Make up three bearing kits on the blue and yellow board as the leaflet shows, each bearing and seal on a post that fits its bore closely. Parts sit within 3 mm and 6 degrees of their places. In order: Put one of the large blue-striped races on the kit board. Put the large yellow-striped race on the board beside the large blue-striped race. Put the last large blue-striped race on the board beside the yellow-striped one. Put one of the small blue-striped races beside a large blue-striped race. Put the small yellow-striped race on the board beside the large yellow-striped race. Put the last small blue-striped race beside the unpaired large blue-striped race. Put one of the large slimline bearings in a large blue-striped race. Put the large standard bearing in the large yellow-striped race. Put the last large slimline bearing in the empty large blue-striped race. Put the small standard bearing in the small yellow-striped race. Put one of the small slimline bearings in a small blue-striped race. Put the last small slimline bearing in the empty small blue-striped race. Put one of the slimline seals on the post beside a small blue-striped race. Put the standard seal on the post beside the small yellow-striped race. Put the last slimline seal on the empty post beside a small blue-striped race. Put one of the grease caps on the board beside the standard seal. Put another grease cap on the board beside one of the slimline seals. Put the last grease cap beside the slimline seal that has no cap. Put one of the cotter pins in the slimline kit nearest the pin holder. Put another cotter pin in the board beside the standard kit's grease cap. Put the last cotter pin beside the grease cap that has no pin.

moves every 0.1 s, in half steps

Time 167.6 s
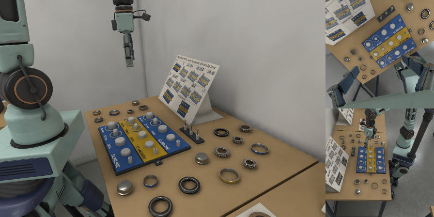C524 R463532445500600500511500401138e411440378

hold
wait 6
Re507500494
hold
hold
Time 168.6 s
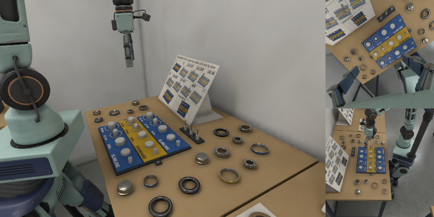C524 R463532445500600500511500401138e411440378

hold
hold
hold
hold
B500500501
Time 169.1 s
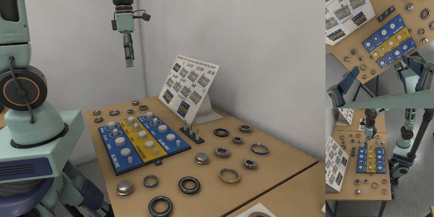C524 R463532445500600500511500401138e412440377

B498498510
B495495526
B492492543
B490491555
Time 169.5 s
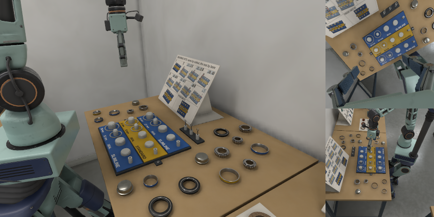C524 R453532448500600500520500402138e409440377

B489489563
B488488566
B489488564
B490490556
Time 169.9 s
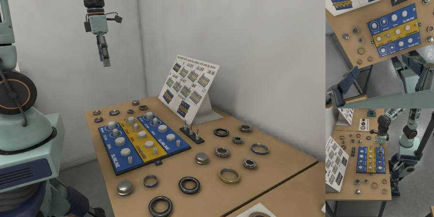C524 R432532452500600500539500408138e403440373

B493493544
B495495529
B498498512
hold
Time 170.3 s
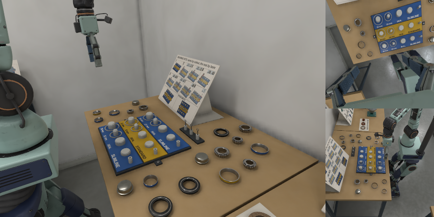C524 R424532453500600500545500411138e400440371

hold
hold
hold
R519506491500502500460
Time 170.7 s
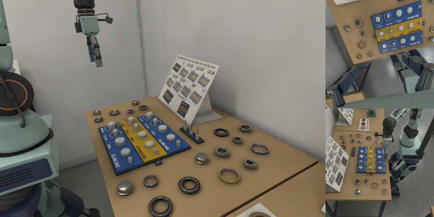C524 R425532453500600500545500411138e401440371

R543516484500502498460
R568524474501504498460
R585528468503506497460
R590530464501508496460
